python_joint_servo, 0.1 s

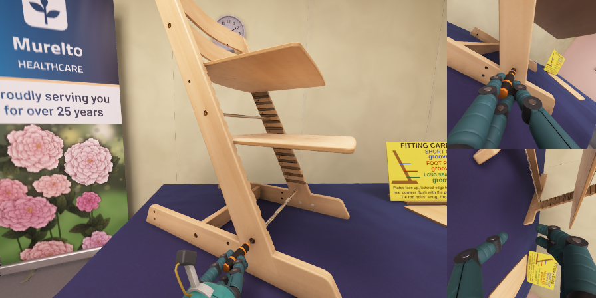R joints 1 91 -14 119 35 -17 51, 484 -388 222, 83 25 -49, 47 15 87, 46, tips 0 -32 145, 12 31 147, -12 32 146. L joints 15 13 -34 97 139 15 -8, 517 2 107, 89 -45 -7, -38 -81 45, 0, tips 0 -9 149, 12 -36 158, -12 -11 156. Torso joints 484. Base. Head 5 7. Camera 199 9 363, 99 9 -13, 9 -100 0
right.servo_j([0.010, 1.594, -0.236, 2.077, 0.608, -0.290, 0.893])
right.gripper.move(0.046)
right.move_thumb(0.000, -0.032, 0.145)
right.move_index(0.012, 0.031, 0.147)
right.move_middle(-0.012, 0.032, 0.146)
left.servo_j([0.262, 0.225, -0.602, 1.686, 2.431, 0.266, -0.137])
left.gripper.move(0.000)
left.move_thumb(0.000, -0.009, 0.149)
left.move_index(0.012, -0.036, 0.158)
left.move_middle(-0.012, -0.011, 0.156)
torso.move(0.484)
base.move(0.000, 0.000, 0.000)
head.move(0.094, 0.127)

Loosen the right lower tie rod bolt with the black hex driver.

right.servo_j([0.021, 1.594, -0.247, 2.073, 0.612, -0.290, 0.889])
right.move_middle(-0.012, 0.031, 0.146)
left.servo_j([0.268, 0.208, -0.588, 1.668, 2.435, 0.261, -0.124])
left.move_thumb(0.000, -0.054, 0.107)
left.move_index(0.012, 0.030, 0.137)
left.move_middle(-0.012, 0.008, 0.150)
head.move(0.092, 0.127)
